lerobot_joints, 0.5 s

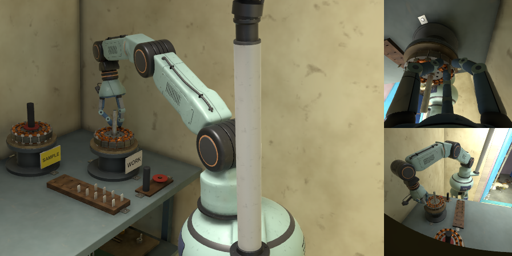R joints 51 58 43 3 91 110, 369 -488 157, -21 19 -96, -94 -32 14, 20, tips 0 -19 147, 15 9 146, -18 7 149. Torso joints 288. Base. Camera 5 1157 806, 5 -93 -37, -99 -8 7
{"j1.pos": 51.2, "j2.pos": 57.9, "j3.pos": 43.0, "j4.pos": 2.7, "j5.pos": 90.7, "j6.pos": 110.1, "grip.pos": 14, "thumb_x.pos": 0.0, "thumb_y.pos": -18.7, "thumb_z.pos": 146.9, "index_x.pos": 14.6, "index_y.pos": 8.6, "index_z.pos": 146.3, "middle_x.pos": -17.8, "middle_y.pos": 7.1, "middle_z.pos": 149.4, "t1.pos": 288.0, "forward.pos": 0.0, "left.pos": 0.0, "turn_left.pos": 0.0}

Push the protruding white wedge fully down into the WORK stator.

{"j1.pos": 51.5, "j2.pos": 57.9, "j3.pos": 39.9, "j4.pos": 2.8, "j5.pos": 93.8, "j6.pos": 109.1, "grip.pos": 12, "thumb_x.pos": 0.0, "thumb_y.pos": -17.5, "thumb_z.pos": 146.4, "index_x.pos": 14.9, "index_y.pos": 8.7, "index_z.pos": 146.4, "middle_x.pos": -13.2, "middle_y.pos": 8.4, "middle_z.pos": 146.0, "t1.pos": 288.4, "forward.pos": -0.1, "left.pos": 0.3, "turn_left.pos": 0.0}
